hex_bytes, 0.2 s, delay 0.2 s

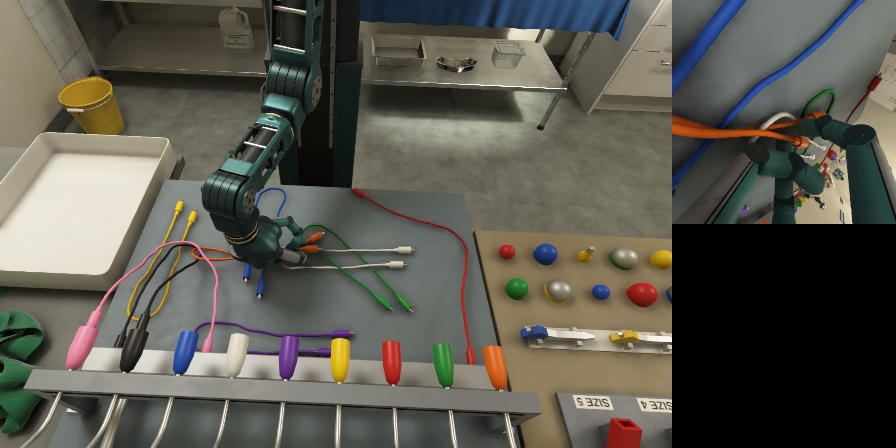R -56 656 428, 63 74 24, 70 -67 26, 23, tips 0 29 106, 23 13 148, -3 2 145. Base. Camera 1526, 2 79 61, 100 -3 0

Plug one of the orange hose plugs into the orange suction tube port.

800800800800800800C2C8007FF7F17F27F780A80C8007FA800800800
